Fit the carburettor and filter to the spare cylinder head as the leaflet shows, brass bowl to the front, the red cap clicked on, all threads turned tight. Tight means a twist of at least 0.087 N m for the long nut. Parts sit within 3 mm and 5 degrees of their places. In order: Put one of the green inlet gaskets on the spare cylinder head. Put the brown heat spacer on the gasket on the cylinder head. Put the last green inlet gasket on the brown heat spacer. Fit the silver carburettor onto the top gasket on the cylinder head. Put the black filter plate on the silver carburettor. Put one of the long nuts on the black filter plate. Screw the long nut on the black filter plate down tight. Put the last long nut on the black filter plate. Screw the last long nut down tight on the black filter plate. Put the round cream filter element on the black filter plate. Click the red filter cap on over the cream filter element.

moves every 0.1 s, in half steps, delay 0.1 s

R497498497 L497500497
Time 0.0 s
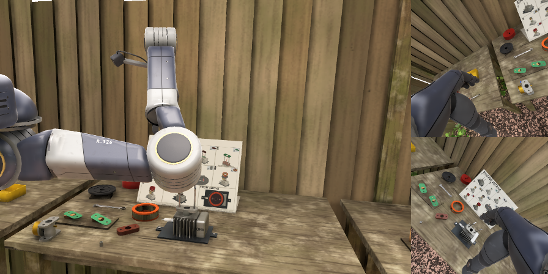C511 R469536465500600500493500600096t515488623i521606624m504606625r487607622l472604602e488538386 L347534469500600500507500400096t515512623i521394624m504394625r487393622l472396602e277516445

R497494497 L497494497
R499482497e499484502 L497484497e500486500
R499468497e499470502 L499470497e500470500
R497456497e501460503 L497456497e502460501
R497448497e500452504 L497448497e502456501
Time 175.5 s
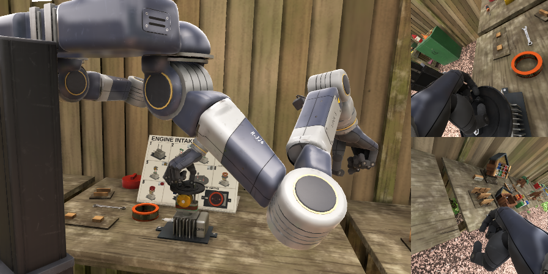C511 R585558434500600500586500551011t517529607i518566608m506544574r490540566l479539559e536548359 L481594510500600500596500526010t518471606i518435608m507457571r490459562l478460556e441517533

L498490499500468500500m500500502
L498488499501440498500r500500502e472504514
L498490499501416498500r500500502l501500501e452506521
L499494502500404500500e439516522
L499498502498400499500
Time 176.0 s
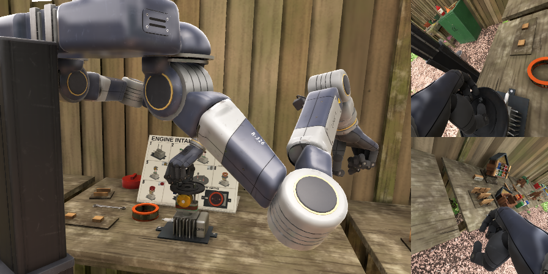C511 R585558434500600500586500551011t517529607i518566608m506544574r490540566l479539559e536547359 L482592510500600500570500572010t518471606i518435608m506457574r490459565l478460559e430519537

L497500501498400499500l500501501e413518520
L497498501500402500500
L497498501500402500500e405508510
L499500502501402498500
L497500503500402500500e408494498
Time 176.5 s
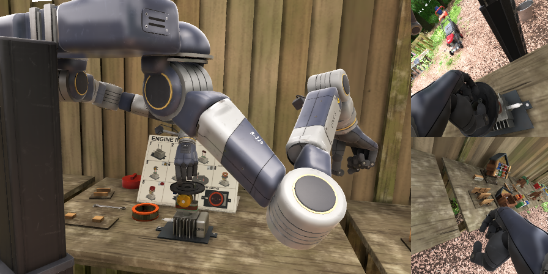C511 R585558434500600500586500551011t517529607i518566608m506544574r490540566l479539559e536548359 L482592510500600500490500600010t518471606i518435608m506457574r490459565l478461560e410522541

L497498501500402500500
L497498501501410498500e437468495
L497500501501424498500
L499500502500432500500e496424505
L500498500500442500500
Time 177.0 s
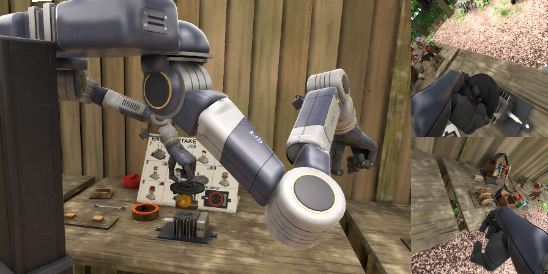C511 R585558434500600500586500551011t517529607i518566608m506544574r490540566l479539559e536547359 L482592511500600501414499551010t518471606i518435608m506457574r490459565l478461560e391510541

L498498499499454497500
L497498497498460499500e504476500
L497498497498462499500
L496500498500460500500
L496500500500444500500
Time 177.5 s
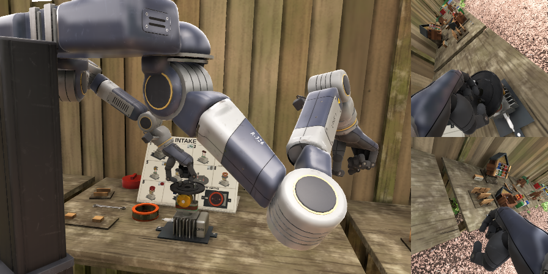C511 R585558434500600500586500551011t517529607i518566608m506544574r490540566l479539559e536548359 L482592511500600500401500512010t518471606i518435608m506457574r490459565l478461560e390508541

L497500503500426500500
L498498504503414499500
L499498502503406499500e538614477
L497500501502402501500
L498504499502400501500e591590473
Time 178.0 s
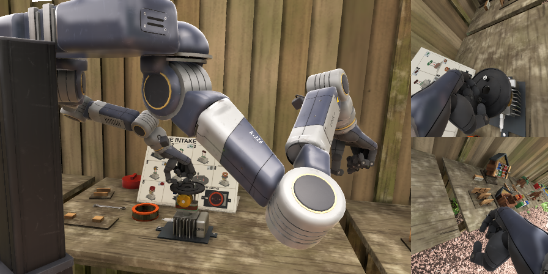C511 R585558434500600500586500551011t517529607i518566608m506544574r490540566l479539559e536548359 L481592511501600499420500439010t518471606i518435608m506457574r490459565l478461560e393540534

L497508497502410501500
L495512496501434503500
L494512498501462503500
L494506500501484503500
Le507496503
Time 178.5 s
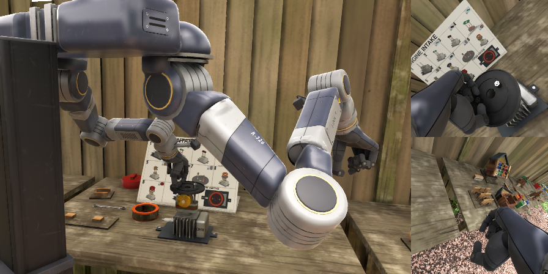C511 R585558434500600500586500551011t517529607i518566608m506544574r490540566l479539559e536548359 L481594511500600500471500404010t518471606i518435608m506457574r490459565l478461560e408553528

L496500498
hold
Lt500495500i500505500
hold
Li501505500
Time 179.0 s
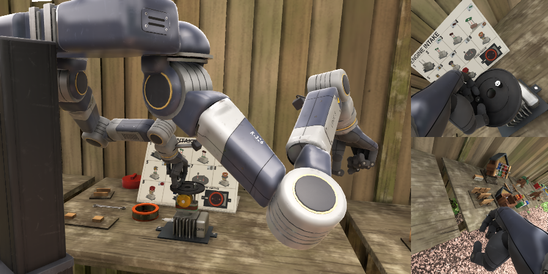C511 R585558434500600500586500551011t517529607i518566608m506544574r490540566l479539559e536548359 L481594511500600500471500404008t518470606i518436608m506457574r490459565l478461560e408553528

Li501505500
Lt500499500i501505500
Lt500498500i500505500
Lt500501499i500502499
Lt500496497i501505496m500500498r500500499l501499498
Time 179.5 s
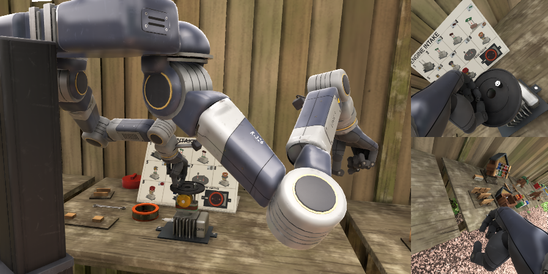C511 R585558434500600500586500551011t517529607i518566608m506544574r490540566l479539559e536548359 L481594511500600500471500404001t518466607i518443608m506457574r490459565l478461560e408552528

Lt501491495i502509494m500500497r500500497
Lt501489494i502510493m500500497l501499497
L498498499501520498500t501489495i502511494m500500497r500500497
L500498500499558497500i502512494m500500497r500500497l501500498e443456528
L500498500498588499500m500500497l500500498
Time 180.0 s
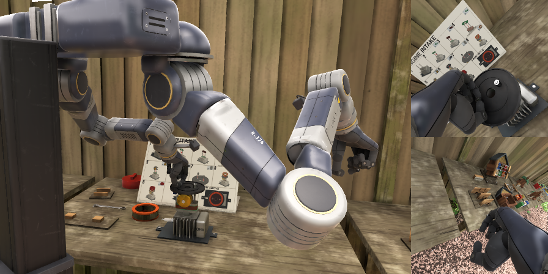C511 R585558434500600500586500551011t517529607i518566608m506544574r490540566l479539559e536548359 L481594511500600501459500409000t517465605i519444607m506456570r490459562l479460556e406551529

L500500500500598500500t502489494m500500497r500500497l500500498e416416530
L501500498500598500500
L499502497499598502500m500500497r500499497l500499498e455382529
L499502497498586499500
L499500497498558499500i502512493m500500497r500499498l500499498
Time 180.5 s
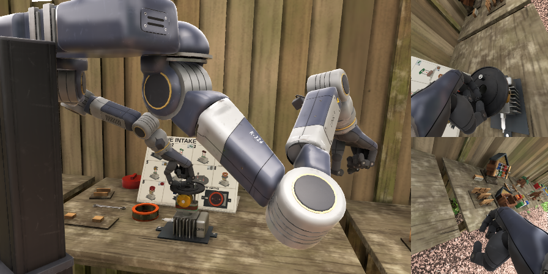C511 R585558434500600500586500551011t517529607i518566608m506544574r490540566l479539559e536548359 L482594511499600500403499477000t517465606i519444608m506456566r490459558l478459553e388526538

L499500497500538500500
Re502498501 L497500497500534500500e533428509
L497500497498532499500m500499499r500499499l500499499
L498502495500532500500
L497500497500530500500e555430497
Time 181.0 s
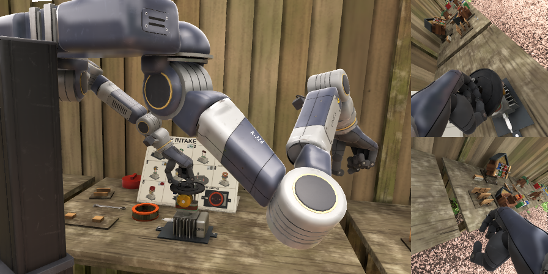C511 R585558434500600500586500551011t517529607i518566608m506544574r490540566l479539559e536547359 L482594511500600499401500515000t517465606i519444608m506456563r490458557l478458551e394503541

L498500499500526500500
L498500499503526499500
L499500497501526498500
L499500497500526500500e462574502
L499500497500526500500
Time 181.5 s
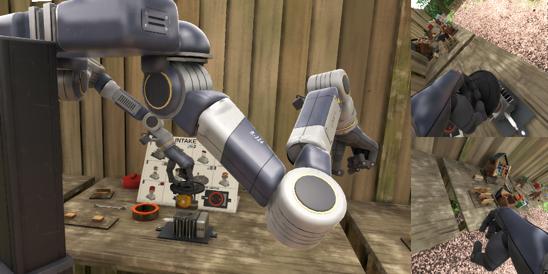C511 R585558434500600500586500551011t517529607i518566608m506544574r490540566l479539559e536548359 L482594511500600500409500542000t517465606i519444608m506455563r490458556l478458551e394506541

L499500497500526500500e482558497
L499500497500526500500e489554495
L499500497500544500500e502564494
L497500497502574501500
L497500497502592501500
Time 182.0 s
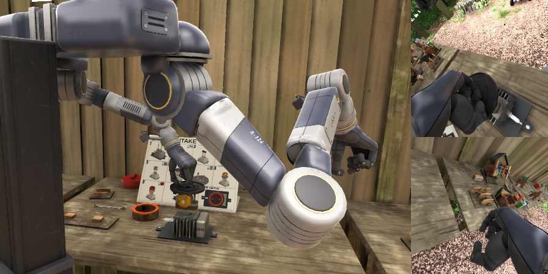C511 R585558434500600500586500551011t517529607i518566608m506544574r490540566l479539559e536547359 L482594511500600500428500569000t517465606i519444608m506455563r490458556l478458551e391519540

L498500495500598500500e587520504
L498500495500598500500
L497500497500598500500e601494497
L495500496502600501500
L495500496503600499500e599482485
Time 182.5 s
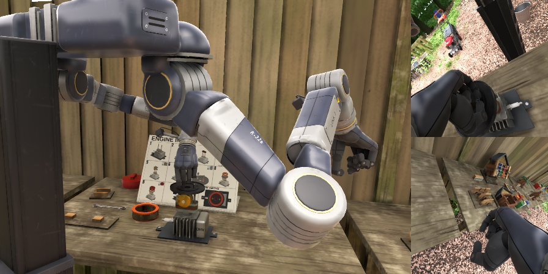C511 R585558434500600500586500551011t517529607i518566608m506544574r490540566l479539559e536547359 L482594510500600499522501598000t518465606i519445608m506455563r490458556l478458551e419523540

L495500496500598500500e593472480
L494500498502598501500
L494500498503598499500e574478474
L494500498503598499500
L496500498502572501500e543482481
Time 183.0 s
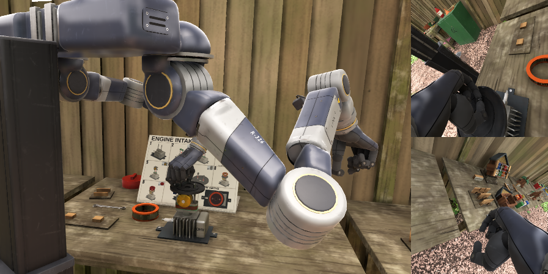C511 R585558434500600500586500551011t517529607i518566608m506544574r490540566l479539559e536547359 L482595510500600499588500548000t518465606i519445608m506455563r490458556l478458551e436518535

L496500498502532501500
hold
L498500499501502498500
hold
Lt501489495
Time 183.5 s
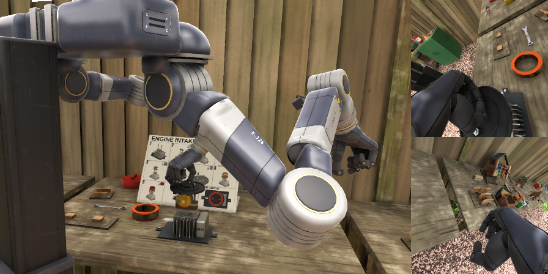C511 R585558434500600500586500551011t517529607i518566608m506544574r490540566l479539559e536548359 L481594510499600499597501526000t518465606i519445608m506455563r490458556l478458551e442516533

Lt500494498i501505497
Lt500501500i500500501
Lt500502500i500498500
Lt500503500i500497500
Lt500504500i500496499
Lt500505500i499492499m500501503r500501502l500501502
Lt499502500i499494500m500501507r500503503l500501503
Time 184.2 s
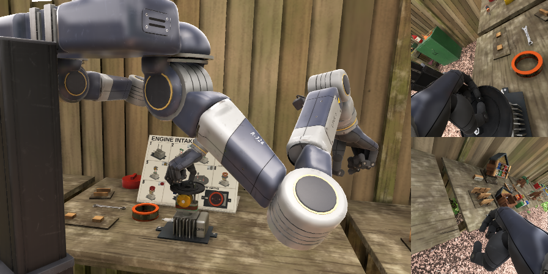C511 R585558434500600500586500551011t517529607i518566608m506544574r490540566l479539559e536548359 L482595509500600499597501526006t518469606i519441608m506455563r490458556l478458551e442516532

Li499496500m500501508r500502506l501502505
L496496500500488500500m500500506r500501504l501501503
L496492500500472500500m500500505r500500503
L498490499500444500500r500500502l500500502e473506513
L500490500501416498500r500500502e455512520
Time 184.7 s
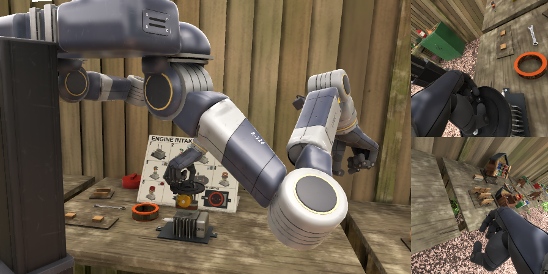C511 R585558434500600500586500551011t517529607i518566608m506544574r490540566l479539559e536548359 L481594510499600500593501536010t518471606i518435608m506457572r490460562l478460556e440517533

L499494502501402498500r500500502e435516525
L497496501500398500500r500500502l500500501
L497498501500396500500r500500502l500500501e413512522
L497498501500396500500
L499498502500396500500l501501501e402506511
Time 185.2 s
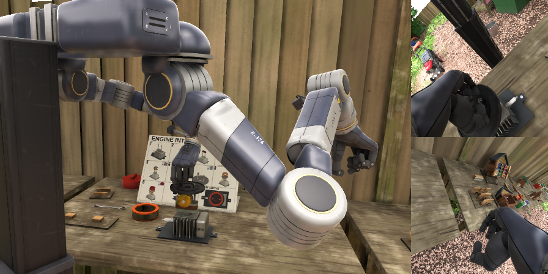C511 R585558434500600500586500551011t517529607i518566608m506544574r490540566l479539559e536547359 L482593510499600500519500598010t518471606i518435608m506457574r490460565l478460558e416521541

L499498502499398497500l501501501
L497500501501398498500e405490499
L496500500500396500500
L496498500500410500500e441460497
L497498501501432498500e472452499
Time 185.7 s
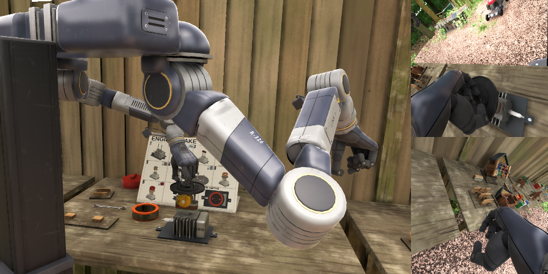C511 R585558434500600500586500551011t517529607i518566608m506544574r490540566l479539559e536548359 L482592511499600500428500570010t518471606i518435608m506457574r490460566l479461559e392516541

L499500502501446498500e504432502
L500500500500450500500
L498500499500454500500
L496498498498462499500e529442497
L495498496498468499500e503498499
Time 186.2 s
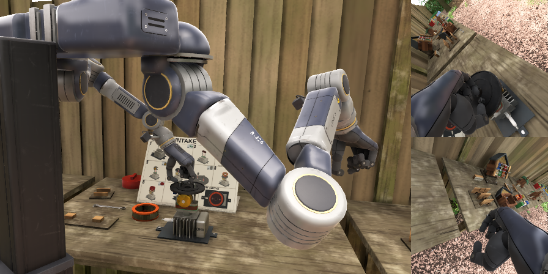C511 R585558434500600500586500551011t517529607i518566608m506544574r490540566l479539559e536547359 L482593511499600501404499528010t518471606i518435608m506457574r490460566l479461559e398496541

L497500497498468499500
L497500501501468498500
L497498503501468498500
L497498501500464500500
L498500499501440503500
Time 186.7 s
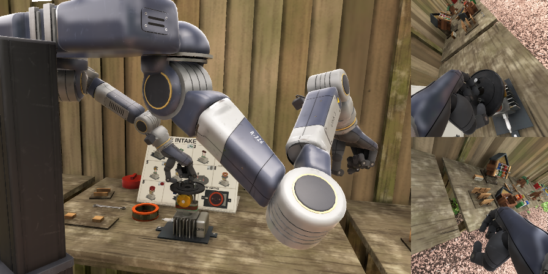C511 R585558434500600500586500551011t517529607i518566608m506544574r490540566l479539559e536547359 L482593511500600499400500500010t517471606i518435608m506457574r490460566l479461559e390509541

L498500499502412501500e507628479
L497498501503398499500
L496498500503396499500e577604476
L494502498500396500500e601580477
L497508497499398502500e607566471
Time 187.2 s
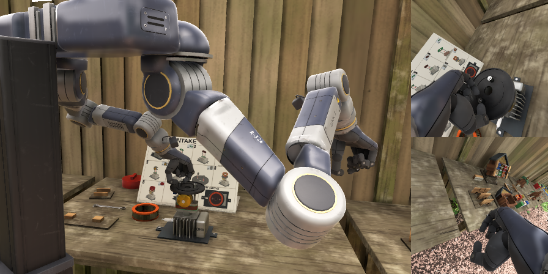C511 R585558434500600500586500551011t517529607i518566608m506544574r490540566l479539559e536547359 L481592512501600500430500428010t517471606i518435608m506457574r490460566l479461559e395539535

L497512497501420503500e587552469
L495512496501448503500e552536474
L495506496502474501500e528518486
L494502498502492501500
hold
